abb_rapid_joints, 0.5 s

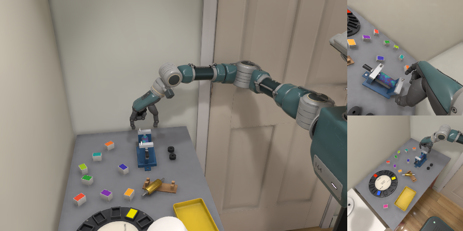R joints 88 74 -80 90 79 -63 16, 587 -406 983, -1 0 -100, 100 2 -1, 45, tips 15 6 124, 15 88 125, 7 43 74, -10 40 66, -21 39 59. Torso joints 637. Base. Camera 618 596 1610, -12 -85 -50, -99 14 1
MoveAbsJ [88.1,74.3,-80.2,90.3,79.4,-62.5,16.5], vmax, fine, tool0;
g_MoveTo 45.0;
Set_thumb [15.2,5.7,124.2];
Set_index [15.2,88.2,125.0];
Set_middle [6.5,43.3,73.8];
Set_ring [-10.1,40.1,66.0];
Set_little [-21.1,39.3,59.2];
Set_torso [637.4];
Set_base [0.0,0.0,0.0];

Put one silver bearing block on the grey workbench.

MoveAbsJ [85.3,74.4,-81.0,90.4,78.0,-58.9,17.2], vmax, fine, tool0;
g_MoveTo 45.1;
Set_thumb [15.2,5.5,124.3];
Set_index [15.2,88.7,125.1];
Set_middle [6.5,43.5,73.6];
Set_ring [-10.2,40.1,65.9];
Set_little [-21.5,39.6,58.9];
